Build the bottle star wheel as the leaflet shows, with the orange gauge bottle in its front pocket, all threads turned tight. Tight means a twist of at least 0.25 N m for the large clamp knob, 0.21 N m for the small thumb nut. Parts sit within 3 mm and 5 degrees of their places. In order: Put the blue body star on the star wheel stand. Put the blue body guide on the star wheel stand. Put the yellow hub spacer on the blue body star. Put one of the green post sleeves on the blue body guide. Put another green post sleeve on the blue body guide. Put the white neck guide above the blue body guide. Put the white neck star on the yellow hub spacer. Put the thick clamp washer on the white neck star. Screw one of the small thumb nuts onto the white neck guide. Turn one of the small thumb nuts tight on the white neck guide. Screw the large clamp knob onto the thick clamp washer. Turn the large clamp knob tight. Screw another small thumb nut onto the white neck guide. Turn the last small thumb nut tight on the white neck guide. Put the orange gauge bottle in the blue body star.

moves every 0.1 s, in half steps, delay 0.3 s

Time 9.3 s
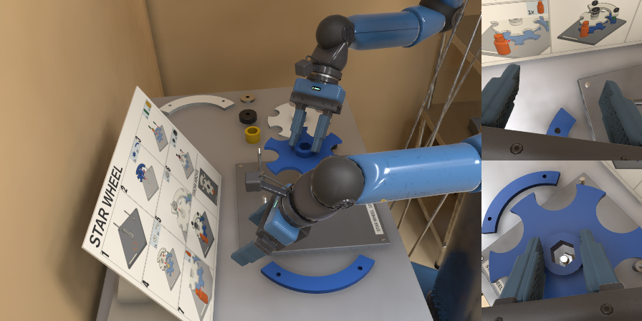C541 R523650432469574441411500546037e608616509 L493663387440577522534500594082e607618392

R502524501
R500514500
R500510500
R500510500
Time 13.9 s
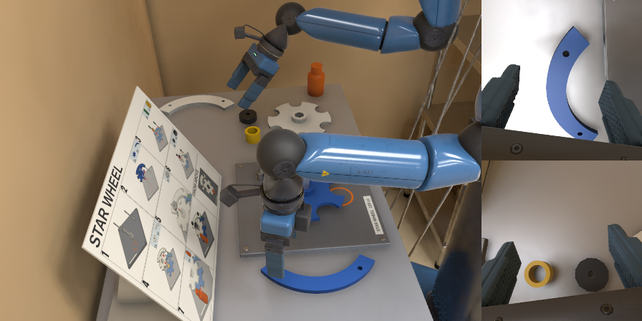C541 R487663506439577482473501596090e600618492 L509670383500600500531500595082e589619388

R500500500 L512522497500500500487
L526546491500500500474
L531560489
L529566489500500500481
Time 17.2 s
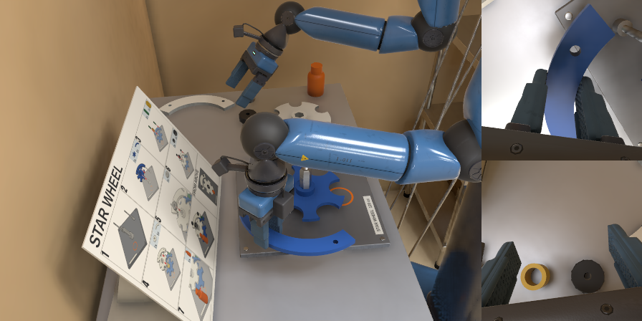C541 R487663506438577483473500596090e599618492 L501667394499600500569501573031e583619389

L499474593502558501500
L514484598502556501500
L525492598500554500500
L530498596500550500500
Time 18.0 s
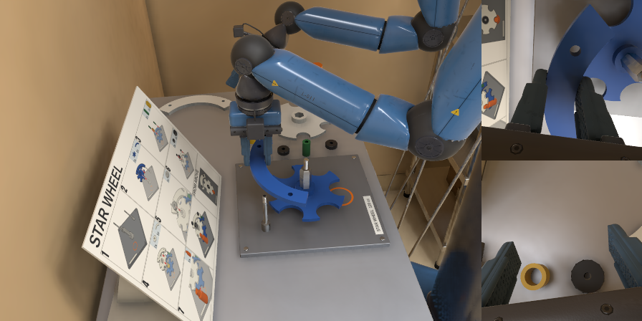C541 R487663506438577483473500596090e599618492 L501655434500600500600500494031e570616399

L504516511501516498500
L502506501
hold
hold
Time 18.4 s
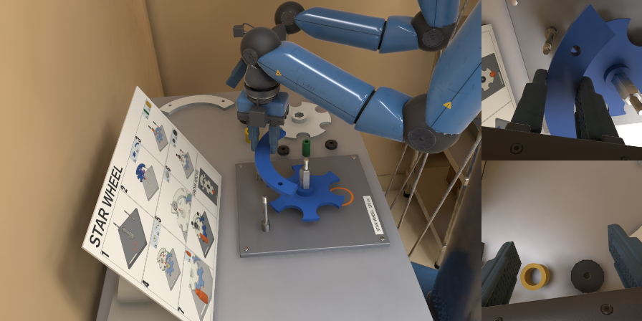C541 R487663506438577483473500596090e599618492 L504659445500600500595500469031e570615403

L482498497
L466500494
L466504494
L474510495499500502500
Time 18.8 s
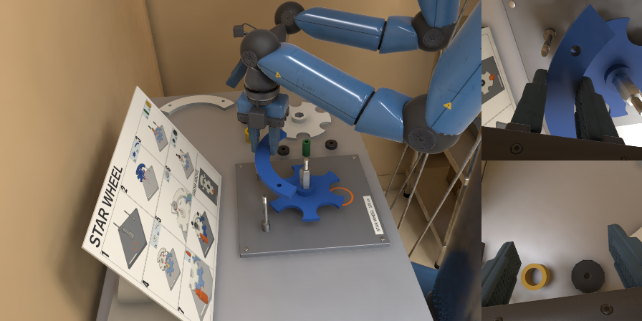C541 R487663506438577483473500596090e599618492 L504659445500600500595500468031e570615403

L485512495
L496512498
L500512500
L503512499
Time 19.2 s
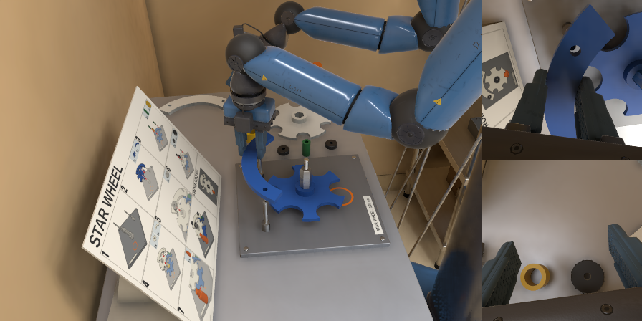C541 R487663506438577483473500596090e599618492 L497661444500600500595500468031e565614404

L503508499
L500502500
hold
hold
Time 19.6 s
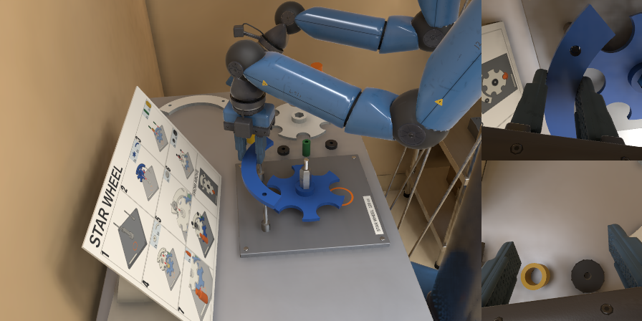C541 R487663506438577483473500596090e599618492 L497664444500600500595500468031e566614404

L500508500
L500518500
L500520500
L500518500
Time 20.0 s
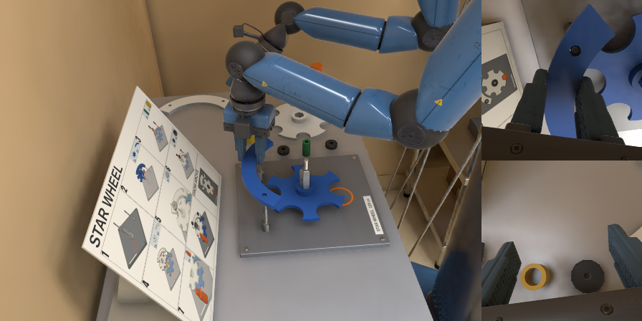C541 R487663506438577483473500596090e599618492 L496664444500600500595500468031e566614404

L500510500
hold
hold
hold
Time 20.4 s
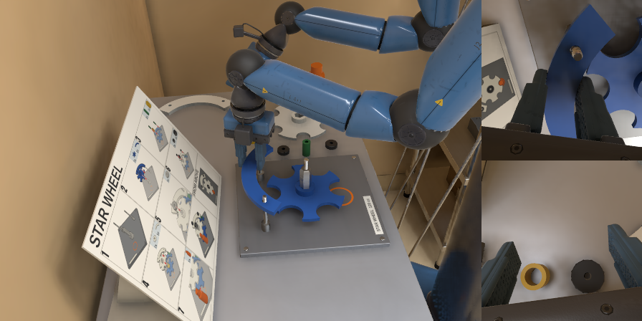C541 R487663506438577483473500596090e599618492 L496668444500600500595500468031e566614404

L500518500
L500538500
L500546500
L500546500
L503536499
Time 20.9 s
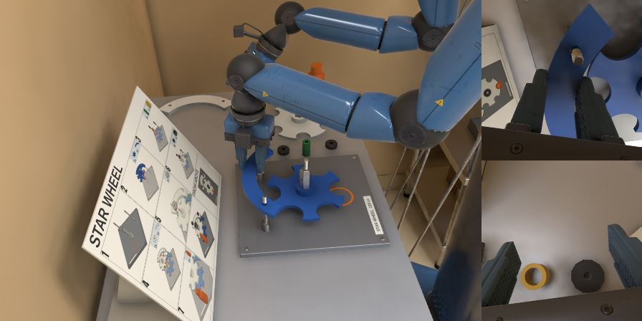C541 R487663506438577483473500596090e599618492 L496671444500600500595500468031e566614404

L503522499
L502512501
hold
hold
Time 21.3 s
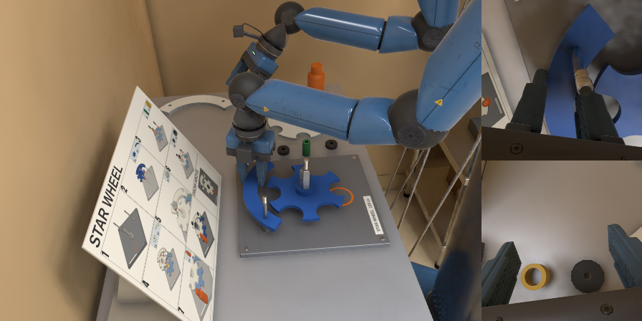C541 R487663506438577483473500596090e599618492 L497680444500600500595500468031e566614404

hold
L500500500
hold
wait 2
L500500500500500500511
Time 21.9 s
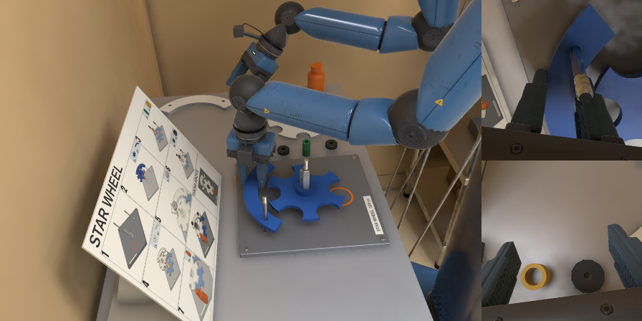C541 R487663506438577483473500596090e599618492 L497681444500600500595500468031e566614404

hold
hold
hold
hold
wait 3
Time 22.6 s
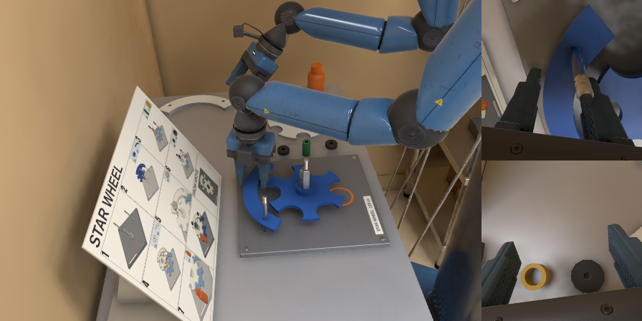C541 R487663506438577483473500596090e599618492 L497681444500600500595500468042e566614404

R519506486502506501500 L501474498502498501500
R536512472502510501500 L501450494503494503504
R549516462500512500500 L508436477507478509500
R554518460500514500500 L513430460513460515510
R547514466499512502500 L518432444522446520500
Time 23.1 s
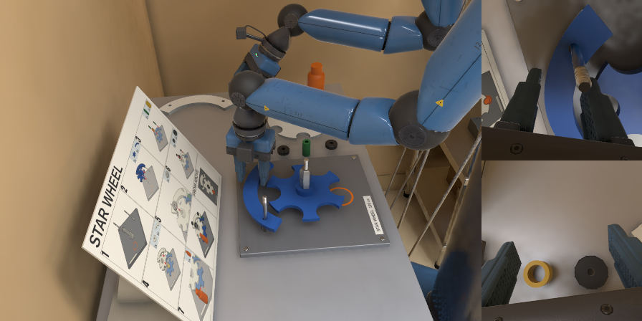C541 R490664504438577485476500597090e602618492 L496677444499600501595501469042e566614404

R533510475499508502500 L520438434527436523505
R516504487 L519442432532432521500
L519440432536432518506
L519440432541432516500
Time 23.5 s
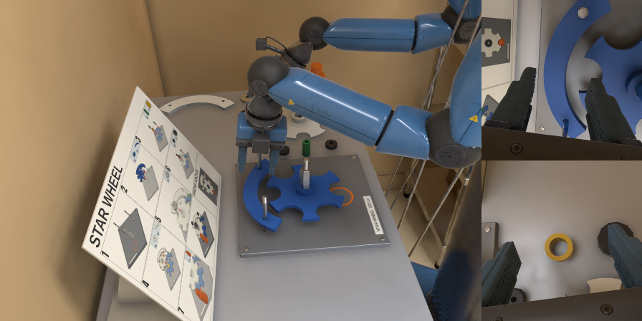C541 R500667497436577490485500599090e615615492 L500662434484598511599515503057e578618396

L519440432544436515505
R500500500 L519442436543442512500
L518448444542450509500
L512462457534464506500
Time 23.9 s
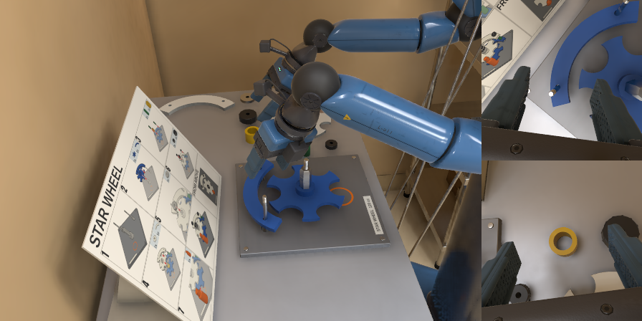C541 R501668496436576491486500599090e618614493 L504649418462589525581518556068e598619387

L506474470524476504500
L502486486513486501500
L500496496503496499503
hold
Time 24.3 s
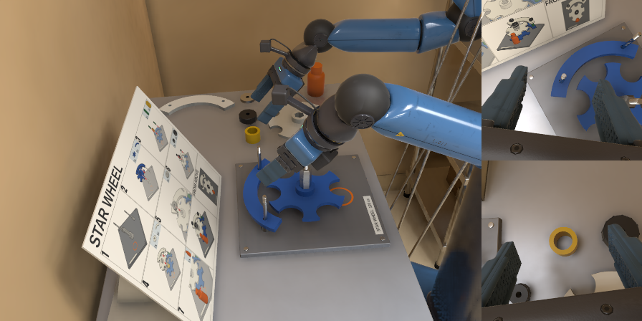C541 R501668496436576491486500599090e618614493 L507639407447578534557502582068e614617389

hold
hold
hold
hold
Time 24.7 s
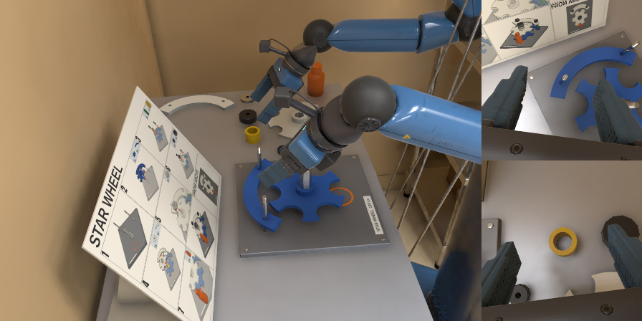C541 R501668496436576491486500599090e618614493 L507638406446577535554500584071e615616390

hold
R488524497500500500483
R477548492500500500474
R475558491
R477560492
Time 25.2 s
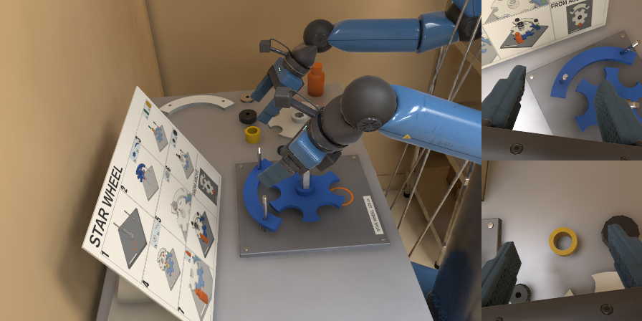C541 R501668496436576491486500599090e618614493 L507638406446577535554500584071e615616390

R482552497
R490538498
R498520499
hold
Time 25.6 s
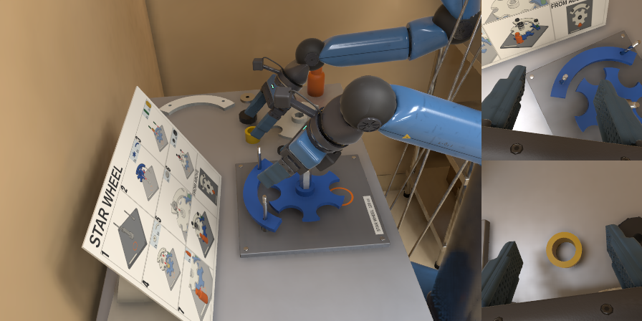C541 R496680494436576491486500599079e611616495 L507638406446577535554500584071e615616390

hold
hold
R500500500501500498460
R498500499501500498460
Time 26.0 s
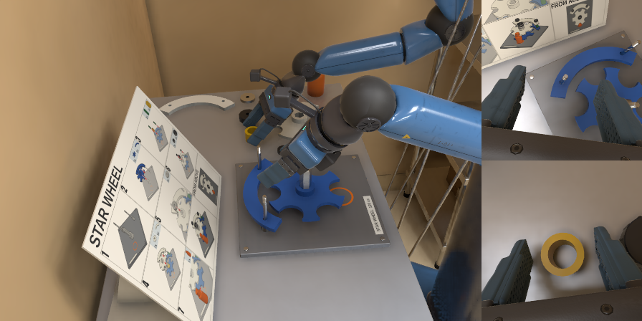C541 R495685494436576491486500599064e608617495 L507638406446577535554500584071e615616390

R498498499500500500460
hold
hold
R500500500500500500460
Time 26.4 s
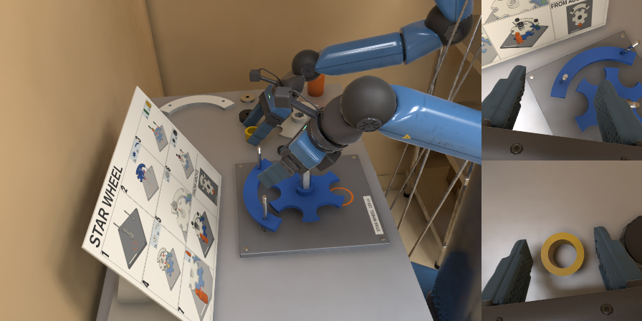C541 R495685494437577491486500599064e608617495 L507638406446577535554500584071e615616390

R500500500500500500461
hold
hold
hold
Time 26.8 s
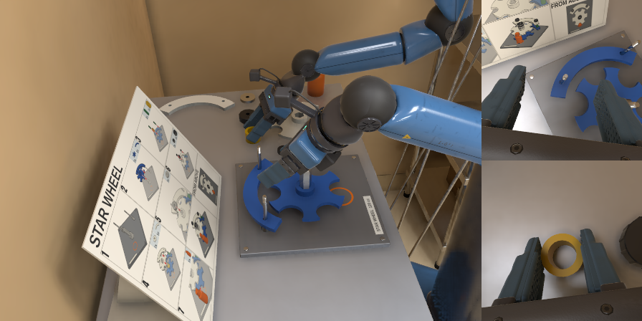C541 R495685494437577491486500599039e608617495 L507638406446577535554500584071e615616390

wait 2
R505476489501496498500
R513452475501490498500
R524446449502480494500
R535448424503468493500
R540450413503464493500
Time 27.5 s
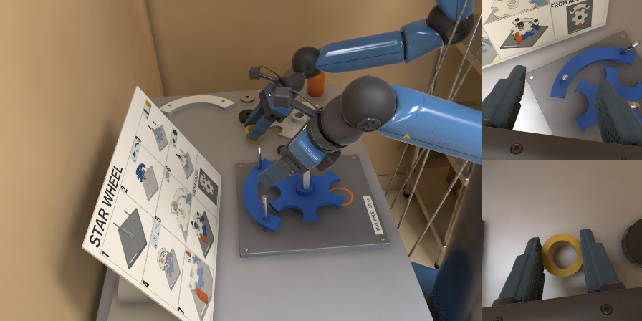C541 R495682492437577490484499599038e609617495 L507638406446577535554500584071e615616390

R541452411501462494500
R539452410498462495500
R539452410497462497500
R541450411498462499500
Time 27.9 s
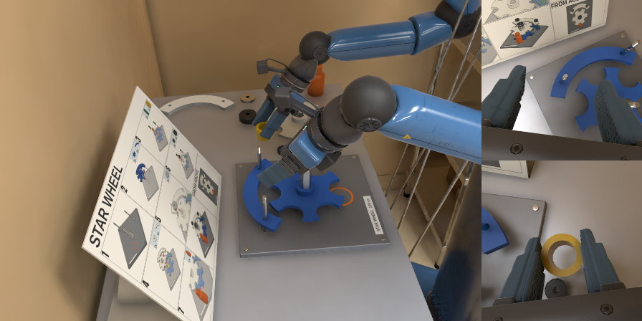C541 R503670476445581479461498592038e614615500 L508638406446577535554500584071e615616390

R541450411498462499500
R541450411496462500500
R541450411495462502500
R539454415494462504500
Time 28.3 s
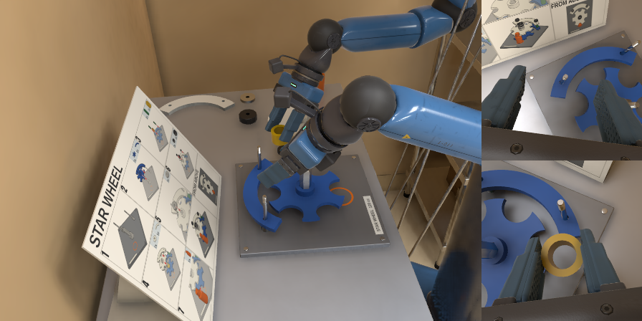C541 R512659456455581464437499578038e614615506 L507638406446577535554500584071e615616390

R534462421492464503500
R523488447494472504500
R512514472494478504500
R505516489
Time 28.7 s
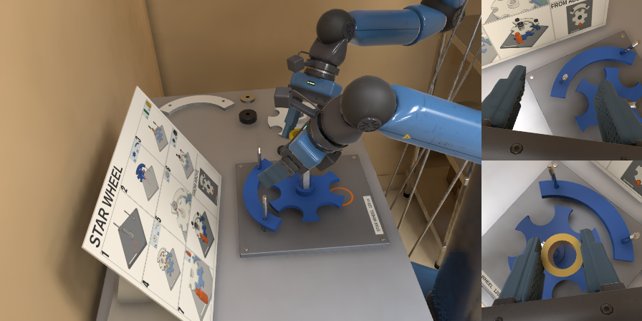C541 R521649437465579450418500557038e609616509 L507638406446577535554500584071e615616390

hold
R500500500500498500500
hold
hold
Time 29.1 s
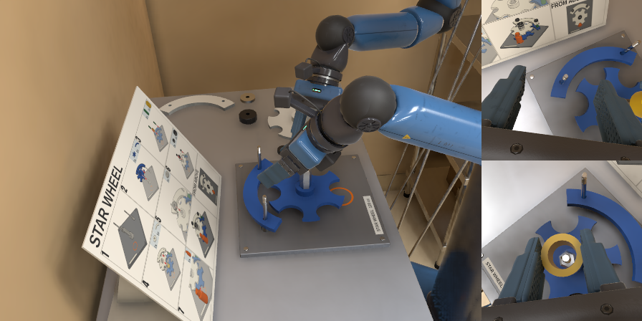C541 R523650432471577443411500546038e607616509 L507638406446577535554500584071e615616390

R501518498
R501536498
R500538500
R501532503
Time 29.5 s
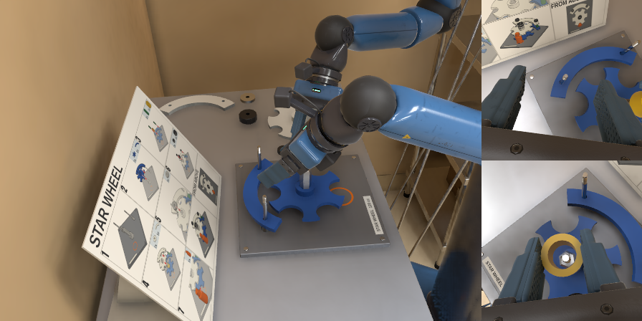C541 R523651432471577443411500545038e607616509 L507638406446577535554500584071e615616390

R501524503
R500516500
R500512500
R500510500
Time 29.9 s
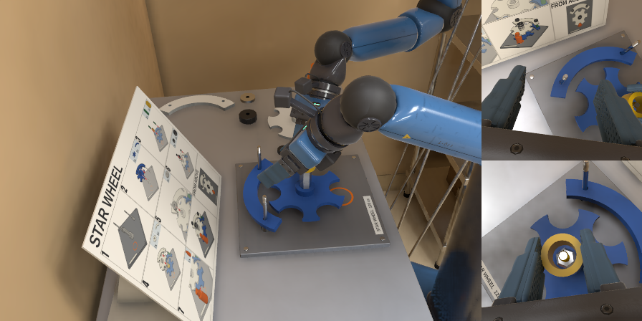C541 R524659432471577443411500545038e607616509 L507638406446577535554500584071e615616390

R500506500
hold
hold
R500514500
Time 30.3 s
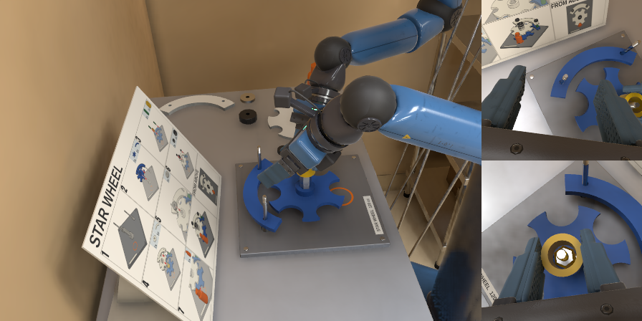C541 R523662432471577443411500545038e607616509 L507638406446577535554500584071e615616390

R500530500
R500538500
R500538500
R500528500
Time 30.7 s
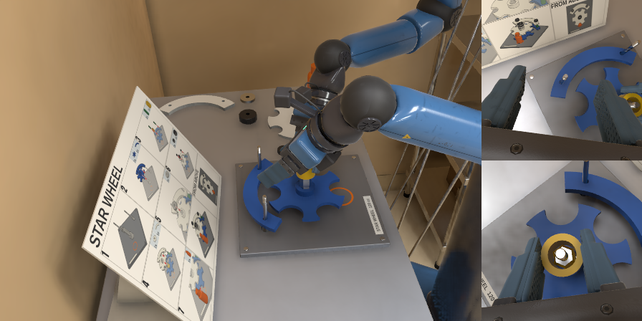C541 R523664432471577443411500545038e607616509 L507638406446577535554500584071e615616390

R500518500
R502510501
hold
hold
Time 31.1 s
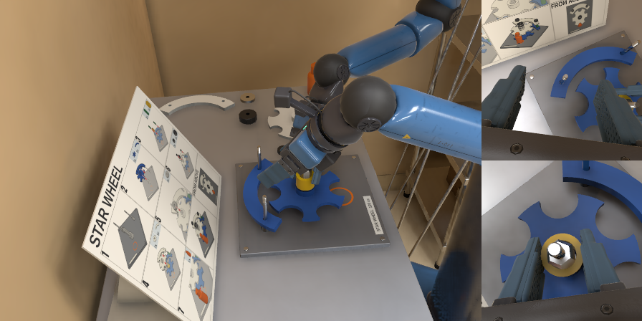C541 R523671432471577443411500545038e607616509 L507638406446577535554500584071e615616390

hold
R500502500500500500516
hold
hold
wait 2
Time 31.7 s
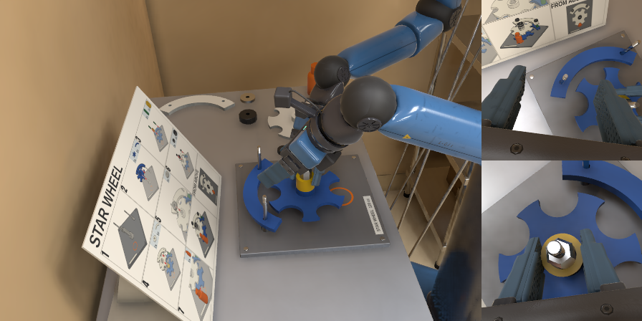C541 R523672432471577443411500545038e607616509 L507638406446577535554500584071e615616390

R500498500
hold
hold
hold
R506476511
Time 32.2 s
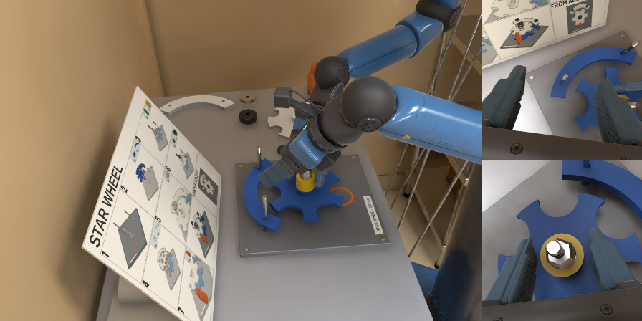C541 R523672432471577443411500545054e607616509 L507638406446577535554500584071e615616390

R508448521
R505432528
R496424533
R476424535498496499500
R454428537498494499503
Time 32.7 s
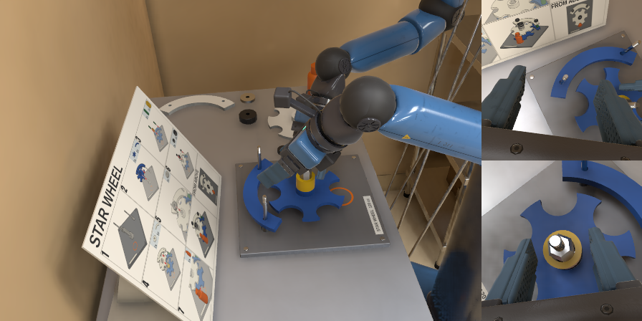C541 R524666434471577443411500545054e609615510 L507638406446577535554500584071e615616390

R431438533497494501500
R417446530497494501505
R413450530497492501500
R412452532497492501506
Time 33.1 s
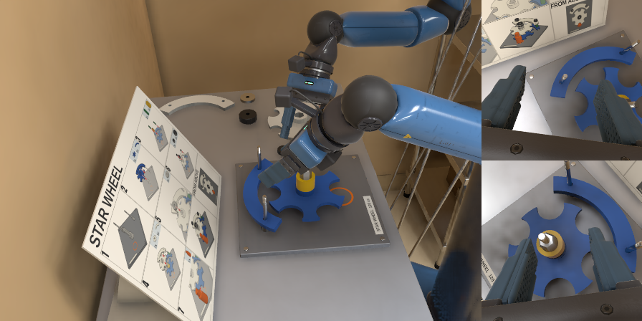C541 R520649442472576441410500543054e610616505 L508637406446577535554500584071e615616390

R412450532497492501500
R415450531497494501500
R415452531497494501500
R416452529496492500504
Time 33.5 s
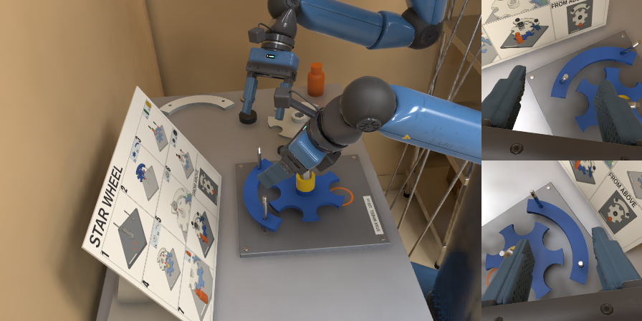C541 R501638449475574438407500538060e591619497 L507638406446577535554500584071e615616390

R414450528495492502500
R413450530497494503500
R415450531497494501500
R415450531497494501504
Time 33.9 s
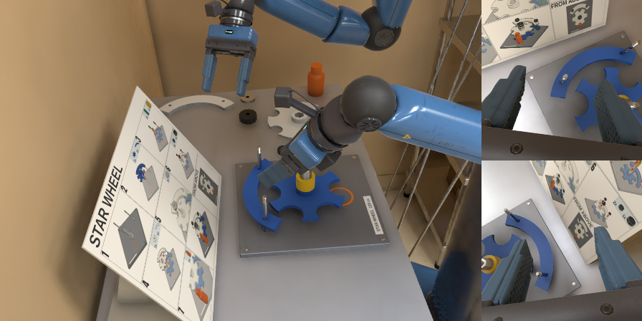C541 R482627456479572434405501532064e567617496 L507638406446577535554500584071e615616390

R415450531497494503500
R417452531497494503500
R420454529497494503500
R429458524497494503500
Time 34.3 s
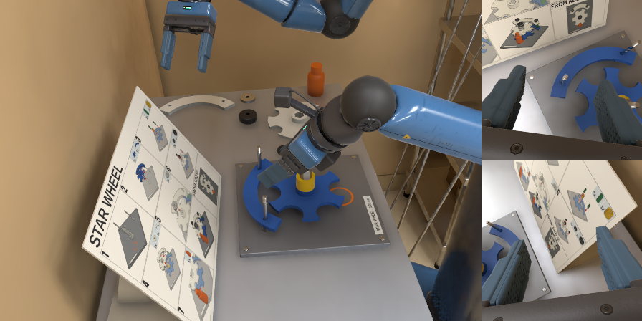C541 R462616462481570431404501527068e545609499 L507638406446577535554500584071e615616390

R446468520
R463478515499498502500
R482488507
R495494502
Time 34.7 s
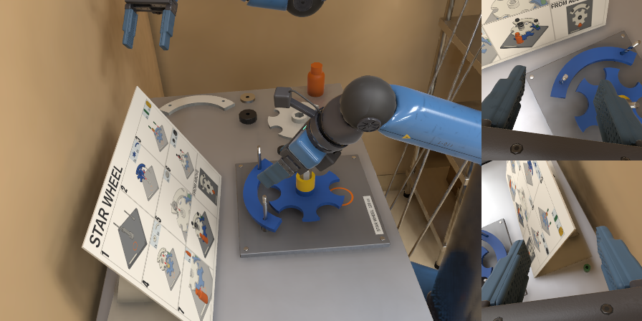C541 R443605469484567428402500521068e525594503 L507638406446577535554500584071e615616390

hold
hold
hold
R500508500e500510500 L500508500e503508499
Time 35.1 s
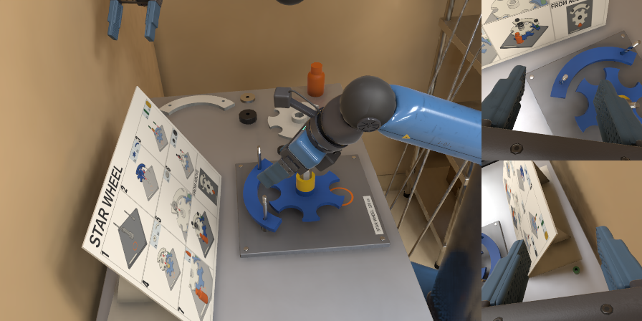C541 R439603471485567428402500521068e522591504 L507638406446577535554500584071e615616390

R500522500e500524500 L500522500e503522499
R500538500e502536501 L500536500e503534499
R500548500e503542499 L500546500e504538500
R500550500e503544499 L500550500e506538501
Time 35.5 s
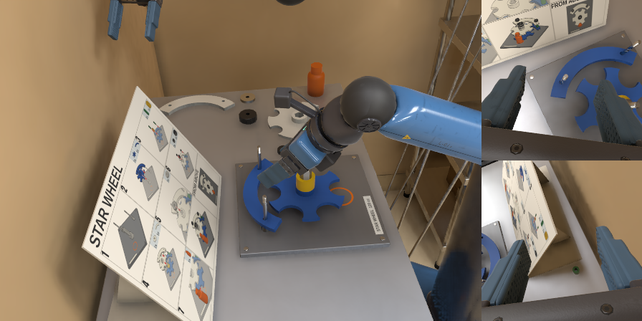C541 R439603471484567428402500521068e522592504 L507638406446577535554500584071e616617390

R503542499e502542501 L500542500e504538500
R503536499e500538500 L500536500e502538501
R500534500e499536502 L500534500e502538501
R500534500e499536502 L500534500e502538501
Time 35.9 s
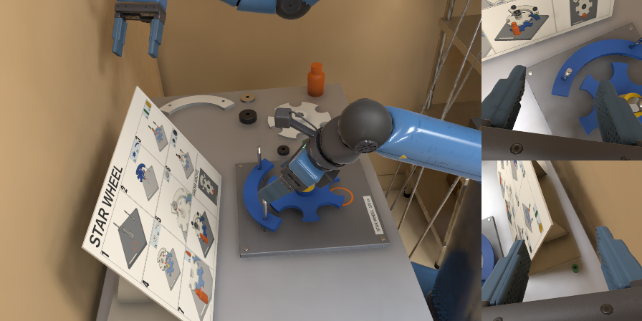C541 R439614471484567428402500521068e523601504 L507648406446577535554500584071e616625390

R500536500e500538500 L500536500e502538501
R500536500e500538500 L500536500e502538501
R500528500e497536501 L500528500e500538500
R500514500e497526501 L500514500e498530499
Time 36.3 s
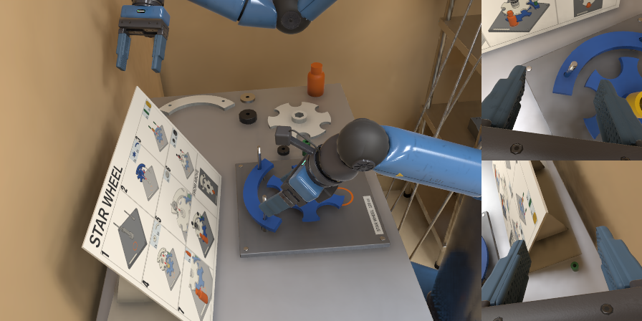C541 R439622471484567428402500521068e523609504 L507657406446577535554500584071e616633390

hold
hold
hold
hold
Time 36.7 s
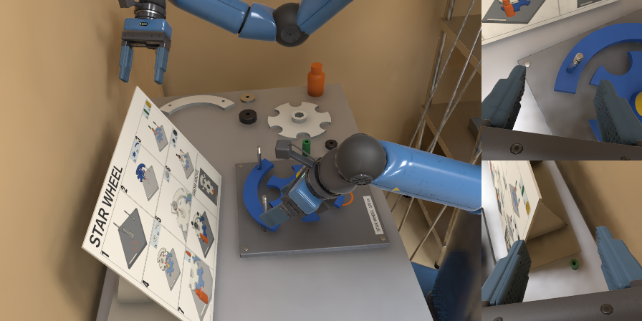C541 R439628471484567428402500521068e522617504 L507663406446577535554500584071e616641390

R502522501
R502546501498500499500
R500568500
R500582500
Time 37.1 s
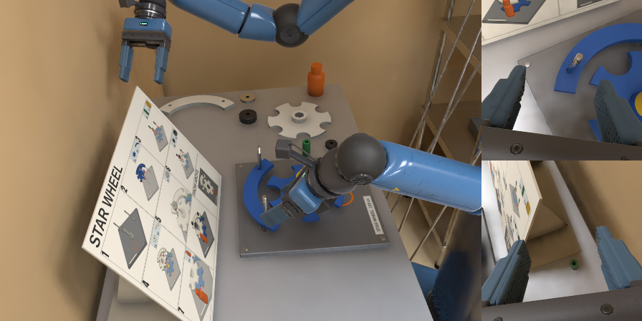C541 R439628471484567428402500521068e522617504 L507663406446577535554500584071e615641390

R502590501
R502588501
R501580503
R502572501
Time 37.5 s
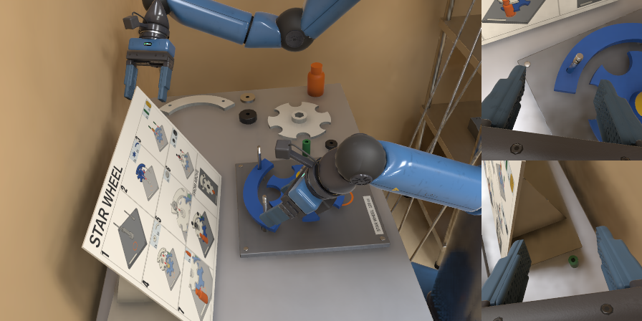C541 R439642471485567427402500521068e526620504 L507663406446577535554500584071e615641390

R500554500
R500536500500500500500
R500518500
hold
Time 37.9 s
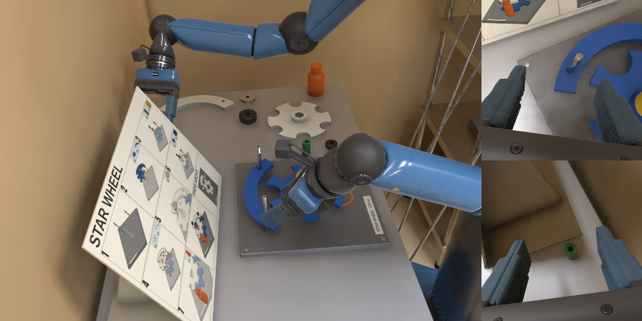C541 R439660471485567427402500521068e528622504 L507663406446577535554500584071e615641390

hold
hold
hold
R494524489500500500472
R491548476500500500460
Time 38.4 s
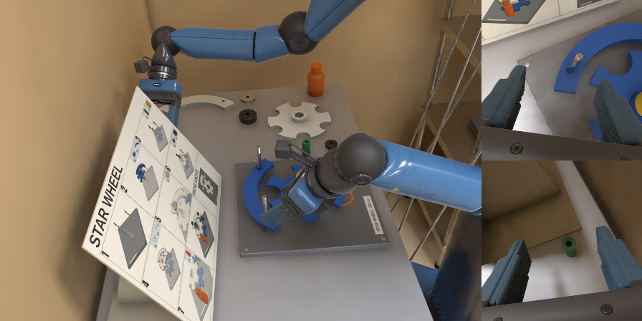C541 R439665471485566427402500521068e527621504 L507663406446577535554500584071e615641390

R491558474
R492558477
R496550483
R498538490
